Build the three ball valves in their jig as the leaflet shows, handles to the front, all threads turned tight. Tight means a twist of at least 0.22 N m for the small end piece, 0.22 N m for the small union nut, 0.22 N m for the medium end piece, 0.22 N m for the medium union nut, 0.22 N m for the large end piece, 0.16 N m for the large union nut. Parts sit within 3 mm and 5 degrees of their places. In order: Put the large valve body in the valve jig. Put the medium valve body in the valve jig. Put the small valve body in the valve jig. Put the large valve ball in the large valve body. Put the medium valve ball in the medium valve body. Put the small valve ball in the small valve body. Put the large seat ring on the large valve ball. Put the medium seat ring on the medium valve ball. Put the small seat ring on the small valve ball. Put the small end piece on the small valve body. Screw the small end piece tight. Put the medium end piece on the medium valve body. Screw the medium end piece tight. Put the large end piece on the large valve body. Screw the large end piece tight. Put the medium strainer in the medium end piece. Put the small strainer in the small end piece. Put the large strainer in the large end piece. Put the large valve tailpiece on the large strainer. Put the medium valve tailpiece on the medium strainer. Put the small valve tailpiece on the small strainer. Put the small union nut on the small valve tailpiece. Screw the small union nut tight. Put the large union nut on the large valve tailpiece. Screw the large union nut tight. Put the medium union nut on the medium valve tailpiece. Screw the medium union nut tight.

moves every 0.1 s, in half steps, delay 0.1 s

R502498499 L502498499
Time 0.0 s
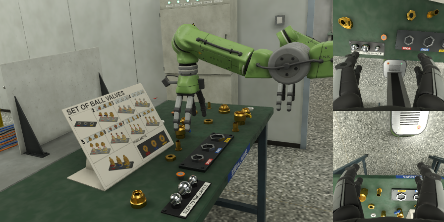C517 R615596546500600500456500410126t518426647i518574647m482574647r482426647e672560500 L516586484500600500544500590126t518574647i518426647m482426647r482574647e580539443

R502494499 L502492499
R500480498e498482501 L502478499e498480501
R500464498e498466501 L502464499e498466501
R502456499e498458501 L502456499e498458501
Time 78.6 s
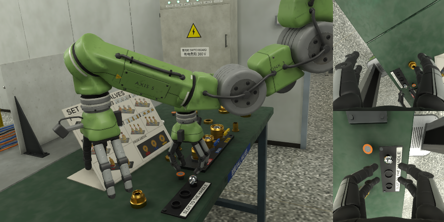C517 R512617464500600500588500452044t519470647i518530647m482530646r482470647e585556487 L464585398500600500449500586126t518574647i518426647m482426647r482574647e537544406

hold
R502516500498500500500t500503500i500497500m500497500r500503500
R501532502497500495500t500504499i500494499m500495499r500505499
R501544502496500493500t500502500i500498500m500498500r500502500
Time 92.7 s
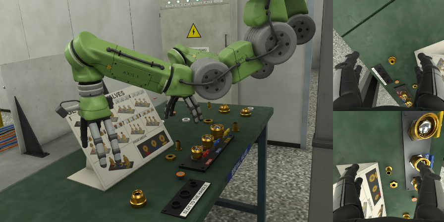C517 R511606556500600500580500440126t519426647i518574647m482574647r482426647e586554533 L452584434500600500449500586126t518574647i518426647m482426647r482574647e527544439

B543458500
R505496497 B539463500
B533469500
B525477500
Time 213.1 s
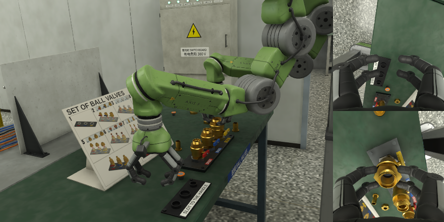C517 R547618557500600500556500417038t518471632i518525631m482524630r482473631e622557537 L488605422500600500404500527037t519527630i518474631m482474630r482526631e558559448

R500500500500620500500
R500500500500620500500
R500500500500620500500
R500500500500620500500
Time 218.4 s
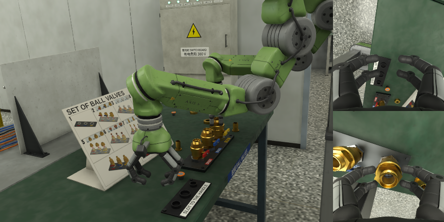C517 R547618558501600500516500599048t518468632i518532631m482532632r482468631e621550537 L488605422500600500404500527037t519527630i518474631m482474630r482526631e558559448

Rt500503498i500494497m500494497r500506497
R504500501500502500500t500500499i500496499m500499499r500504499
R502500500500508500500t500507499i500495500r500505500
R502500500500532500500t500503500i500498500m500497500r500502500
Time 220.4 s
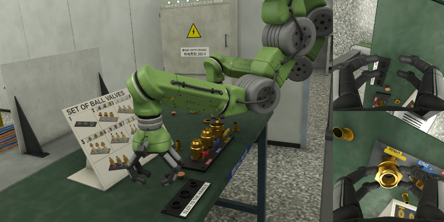C517 R547618558500600500481500402038t519473631i518527631m482527630r482474630e622560537 L488605422500600500404500527037t519527630i518474631m482474630r482526631e558559448

R502500500498620500500
R502500499500620500500
R502500499500620500500e500502500
R502500500500620500500
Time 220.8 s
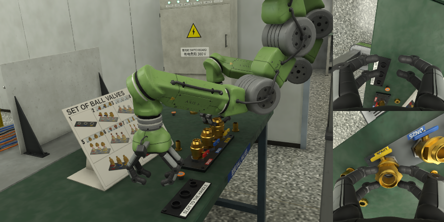C517 R547618558500600501412500452038t519473631i518527631m482527630r482474630e621562537 L488605422500600500404500527037t519527630i518474631m482474630r482526631e558559448

R502500500500620500500
R502500500500620500500
R502500500500614500500
R502500500500584500500
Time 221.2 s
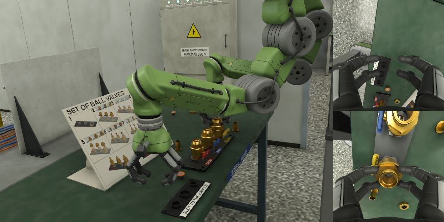C517 R547618558500600500407500537038t519473631i518527631m482527630r482474630e621563537 L488605422500600500404500527037t519527630i518474631m482474630r482526631e558559448

R502500500500548500500
R502500500500520500500
R502500500500506500500
hold
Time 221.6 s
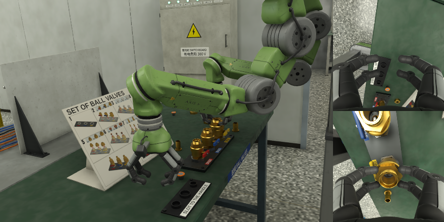C517 R547618558500600500423500564038t519473631i518527630m482527630r482474630e621564537 L488605422500600500404500527037t519527630i518474631m482474630r482526631e558559448

hold
R502500500500498500500t500505498i500491497m500492497r500508497
Rt499500500i500499500m500499500r500501500
R502500500500496500500t500499500i500501500m500501500r500499500
R502500500500490500500t500498500i500502500m500502500r500498500
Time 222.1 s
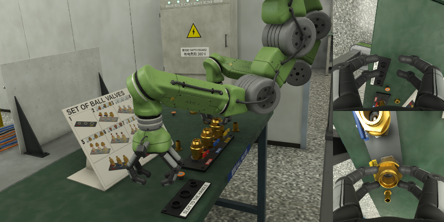C517 R547618558500600500423500564038t518473631i518527631m482527631r482473630e621564537 L488605422500600500404500527037t519527630i518474631m482474630r482526631e558559448

R502500500500472502500t500497500i500503500m500503500r500497500
R502500500500448502500t500497500i500503500m500503500r500497500
R502498499500420500500t500496501i500505501m500504501r500496501
R502498499500400500500
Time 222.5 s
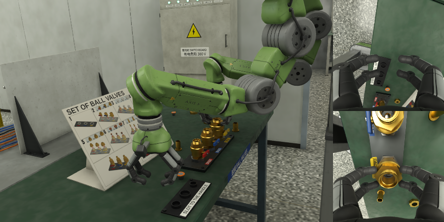C517 R547618558500600500408500540044t518469631i518530631m482530631r482470630e621564537 L488605422500600500404500527037t519527630i518474631m482474630r482526631e558559448

R502500500500390500500i500502501
R502500500500386500500r500499501
R502498500500386500500
R502498499500386500500
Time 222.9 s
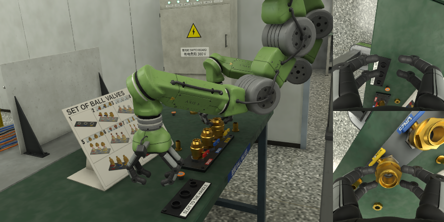C517 R547618558500600500408500462050t518467632i518533632m482533632r482467632e621562537 L488605422500600500404500527037t519527630i518474631m482474630r482526631e558559448

R502498500500386500500
R502500500500386500500
R502500500500388500500
R502500500498388500500e500484500
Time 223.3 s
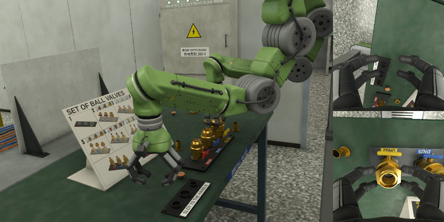C517 R547618558500600500466500406050t518467632i518533632m482533632r482467632e621561537 L488605422500600500404500527037t519527630i518474631m482474630r482526631e558559448

R502500500498386500500
R502498500500386502500
R502498499500386502500
R502500500500388500500
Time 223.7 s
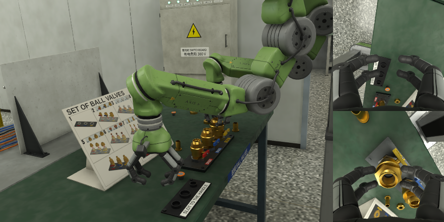C517 R547618558500600500547500412050t518467632i518533632m482533632r482467632e621558537 L488605422500600500404500527037t519527630i518474631m482474630r482526631e558559448

R502500500500388500500
R502498500500386500500
R502498500500386502500
R502500499500386502500
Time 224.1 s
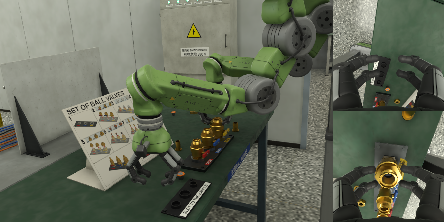C517 R547618558501600500597499475050t518467632i518533632m482533632r482467632e621556537 L488605422500600500404500527037t519527630i518474631m482474630r482526631e558559448

R502500499500388500500
R502500500500386500500
R502498500500386500500
R502498500500386500500
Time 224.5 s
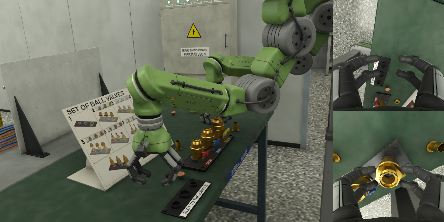C517 R547618558500600500584500555050t518467632i518533632m482533632r482467632e621554537 L488605422500600500404500527037t519527630i518474631m482474630r482526631e558559448

R502500500500386502500
R502500500498394501500
R502500500500434500500
R500498500500476500500
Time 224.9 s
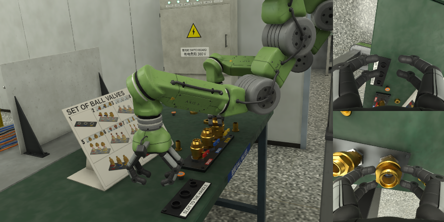C517 R547618558500600500522500598050t518467632i518533632m482533632r482467632e621551537 L488605422500600500404500527037t519527630i518474631m482474630r482526631e558559448

R502500500500496500500
hold
Rt500503499i500497499m500497499r500503499
Rt500509499i500492499m500492499r500508499
R502498499500502500500t500501500i500498500m500498500r500502500
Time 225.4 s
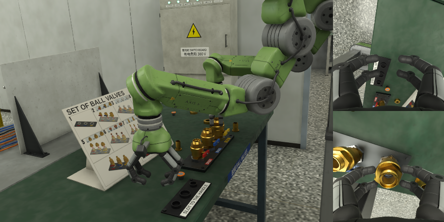C517 R547618558500600500517500598047t518468631i518532631m482532631r482468632e621551537 L488605422500600500404500527037t519527630i518474631m482474630r482526631e558559448

Rt500503498i500494497m500494497r500506497
R502498500500502500500t500506497i500490495m500489495r500510495
Rt500509496i500485493m500484493r500514493
R502498500500508500500i500487494m500486494
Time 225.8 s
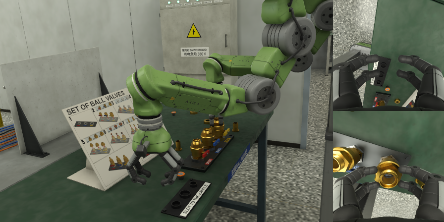C517 R547618558500600500519500598040t518472630i518527630m482528630r482473630e621551537 L488605422500600500404500527037t519527630i518474631m482474630r482526631e558559448

R502498500500532500500
R502498500502562500500m500487495
R502498500502592500500e502502500
R502498500502610500500
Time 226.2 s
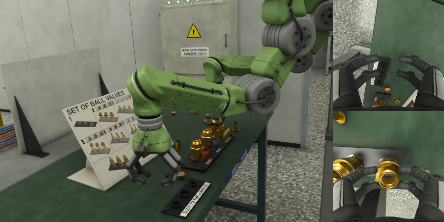C517 R547618558500600500548500588040t518472630i518527630m482528630r482473630e621552537 L488605422500600500404500527037t519527630i518474631m482474630r482526631e558559448

R502498500500618500500
R502498500500620500500
R502498500500622500500
R502498500500620498500
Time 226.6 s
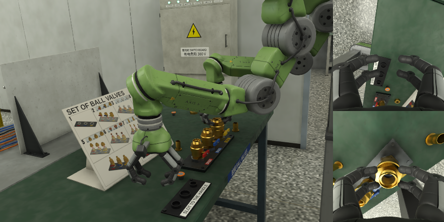C517 R547618558500600500598500520039t518472630i518527630m482528630r482473630e622554537 L488605422500600500404500527037t519527630i518474631m482474630r482526631e558559448

R502498500500620498500
R502498500500620500500
R502498500500620500500
R502498500500620498500
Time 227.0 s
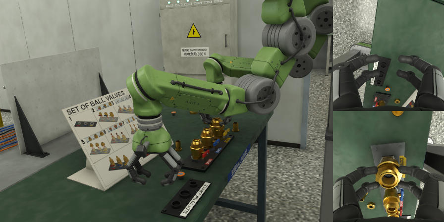C517 R547618558500600500578500438039t518472630i518527630m482528630r482473630e622557537 L488605422500600500404500527037t519527630i518474631m482474630r482526631e558559448

R502498500500620498500
R502498500500620500500
R502498500500622500500
R502498500500620500500
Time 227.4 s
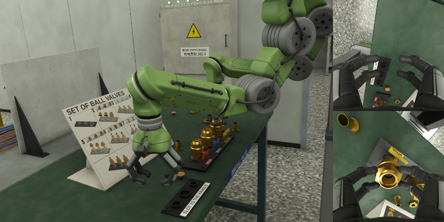C517 R547618558500600500502500400039t518472630i518527630m482528630r482473630e621559537 L488605422500600500404500527037t519527630i518474631m482474630r482526631e558559448

R502498500500620500500
R502498500500620500500
R502498500500620500500
R502498500500620500500
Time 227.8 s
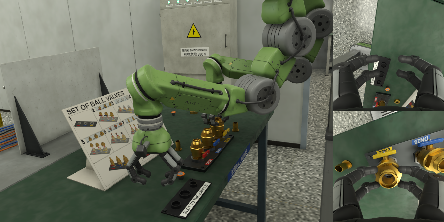C517 R547618558500600500424500435039t518472630i518527630m482528630r482473630e621561537 L488605422500600500404500527037t519527630i518474631m482474630r482526631e558559448

R502498500500620500500
R502498500500620500500
R502498500500620500500
R502498500500614500500
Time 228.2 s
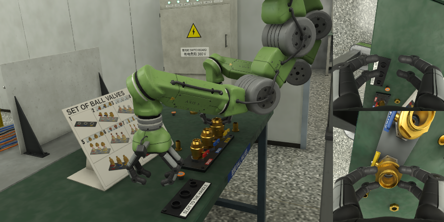C517 R547618558500600500401500517039t518472630i518527630m482527630r482473630e621563537 L488605422500600500404500527037t519527630i518474631m482474630r482526631e558559448

R502498500500582500500
R502498499502546500500
R502498499502520500500
hold
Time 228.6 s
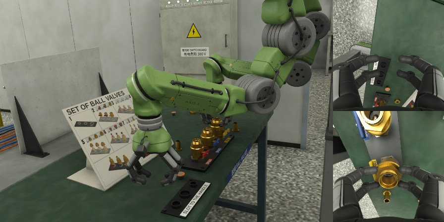C517 R547618558500600500423500564039t518472630i518527630m482527630r482473630e621565537 L488605422500600500404500527037t519527630i518474631m482474630r482526631e558559448

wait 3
R502496499
hold
hold
Rt500504498i500494498m500493498r500506498
R502496499500498502500t500501500i500499500m500499500r500501500
R502496499500496500500t500499500i500501500m500501500r500499500
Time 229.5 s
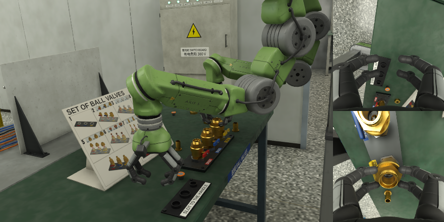C517 R547618558500600500424500564039t518472630i518527630m482528630r482473630e621565537 L488605422500600500404500527037t519527630i518474631m482474630r482526631e558559448

R502496499500490500500t500498500i500502500m500502500r500498500
R502498500500472500500t500497500i500502500m500502500r500497500
R502500500500450500500t500497500i500503500m500503500r500497500
R502500499500420500500t500497501i500503501m500503501r500497501e502488500
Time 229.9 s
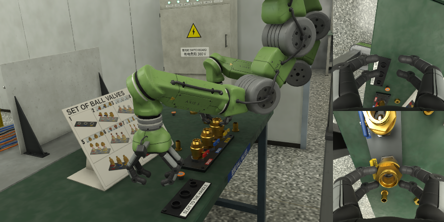C517 R547618558500600500415500553044t518469630i518529630m482530630r482471630e621564537 L488605422500600500404500527037t519527630i518474631m482474630r482526631e558559448

R502500499500398500500i500503501
R504500501500390500500t500499501r500498501
R501498502500388500500i500501501
R502498500498386500500
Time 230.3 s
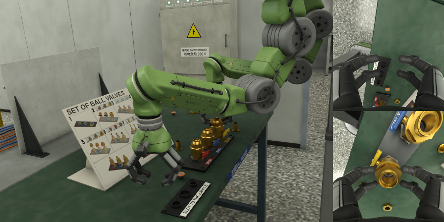C517 R547618558500600500402500482049t518467631i518533631m482533631r482467631e621562537 L488605422500600500404500527037t519527630i518474631m482474630r482526631e558559448

R502500499498386500500
R502500499500386500500
R502500500500386500500
R502498500500386502500
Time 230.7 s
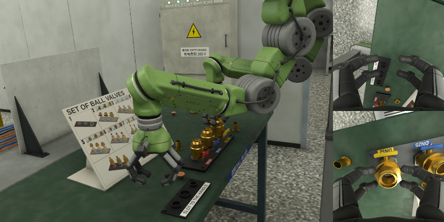C517 R547618558500600500447500415049t518467632i518533632m482533631r482467631e621561537 L488605422500600500404500527037t519527630i518474631m482474630r482526631e558559448

R502498500500388502500
R502500500500388500500
R502500500500386500500
R502500499500386500500
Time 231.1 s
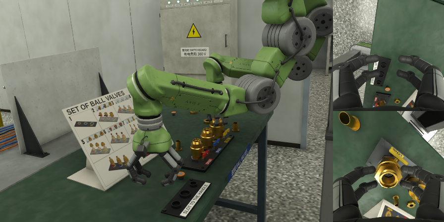C517 R547618558500600500527500404049t518467632i518533632m482533631r482467631e621559537 L488605422500600500404500527037t519527630i518474631m482474630r482526631e558559448

R502498500500386500500
R502498500500386500500
R502498500500386500500e502482500
R502500500500388502500
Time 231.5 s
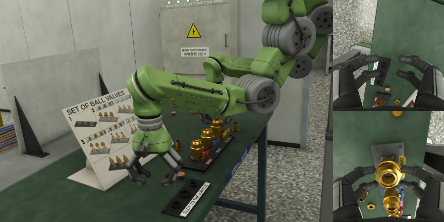C517 R547618558501600500589499455049t518467632i518533632m482533631r482467631e621557537 L488605422500600500404500527037t519527630i518474631m482474630r482526631e558559448

R502500500500388502500
R502500500500386500500
R502498499500386500500
R502498500500386500500
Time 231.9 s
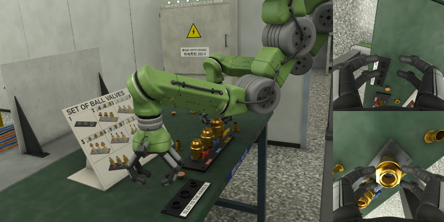C517 R547618558500600500593500536050t518467632i518533632m482533631r482467631e621554537 L488605422500600500404500527037t519527630i518474631m482474630r482526631e558559448

R502500500500386500500
R502500500500388500500
R502500500498396500500
R502498500500432502500
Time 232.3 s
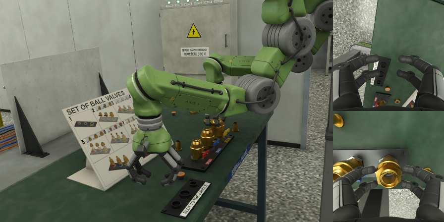C517 R547618558500600501538499593050t518467632i518533632m482533631r482467631e621552537 L488605422500600500404500527037t519527630i518474631m482474630r482526631e558559448

R502498500500474502500
R502498499500496500500
hold
R502500500
